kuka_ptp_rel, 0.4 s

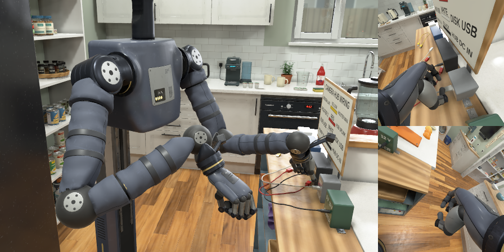R joints 21 38 -40 130 16 -92 51, 451 -164 138, 0 0 -100, 100 0 0, 4, tips 18 33 106, 18 61 108, 6 43 74, -10 40 66, -22 39 59. L joints 25 5 -15 85 -35 -110 121, 561 307 76, 36 16 -92, 39 -92 0, 9, tips 18 -30 107, 18 -65 108, 7 -43 74, -10 -40 65, -21 -39 59. Torso joints 874. Base. Camera 705 -844 607, -48 83 -30, 86 50 1

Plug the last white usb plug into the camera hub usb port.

R: PTP_REL {A1 -0.07, A2 0.00, A3 -0.05, A4 -0.05, A5 -0.09, A6 0.10, A7 0.02}
R: GRIP(3.8)
L: PTP_REL {A1 -2.05, A2 3.91, A3 5.19, A4 3.53, A5 0.32, A6 -3.80, A7 2.41}
L: GRIP(11.0)
L: SET_index({index_x -1.0, index_y 0.6, index_z 0.0})
